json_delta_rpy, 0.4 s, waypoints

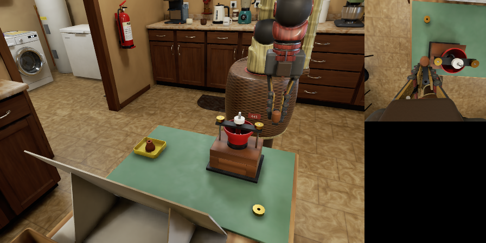R 611 90 1058, 0 1 -100, 6 -100 -1, 15. Camera 1267 78 1399, -79 -35 -51, -38 93 -5

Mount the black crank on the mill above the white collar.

{"arm": {"position": {"x": 42.6, "y": -75.2, "z": 31.6}, "rotation": {"roll": -0.6, "pitch": -0.1, "yaw": 2.7}, "grip": 0.07}}
